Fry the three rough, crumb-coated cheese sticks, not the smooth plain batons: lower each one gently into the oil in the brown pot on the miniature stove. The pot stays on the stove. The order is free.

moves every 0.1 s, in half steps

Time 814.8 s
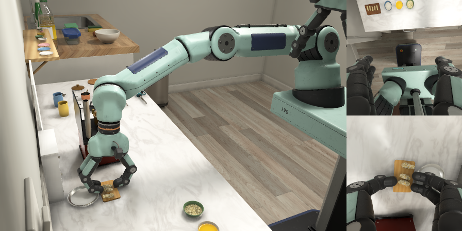C527 R458650427495598483411488455032t500472658i515526660m485526660e535555480 L589548422500600500459500591153t500592677i515409678m485409678e671465391

Rt500499501
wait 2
Rt500499501
R500500500t500501501i500498500m500498500
Rt500505500i500495500m500495500
R500500500
Rt500504500i500495500m500495500
Rt500503500i500495500m500495500
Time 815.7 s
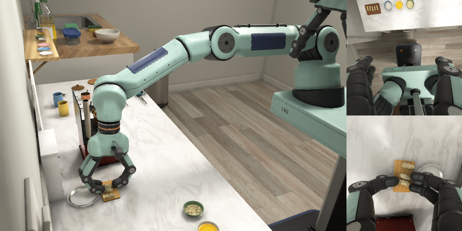C527 R458650427495598483411488455023t500477659i515522660m485522660e535555480 L589548422500600500459500591153t500592677i515409678m485409678e671465391

Rt500498500i500501500m500499500
Rt500499499i500500499m500499499
hold
Rt500502499i500498499m500498499
hold
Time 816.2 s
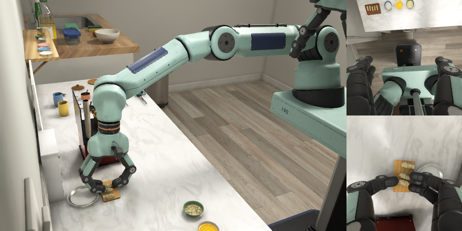C527 R458650427495598483411488455023t500476658i515520659m485521660e535555480 L589548422500600500459500591153t500592677i515409678m485409678e671465391

hold
Ri500499501
hold
hold
hold
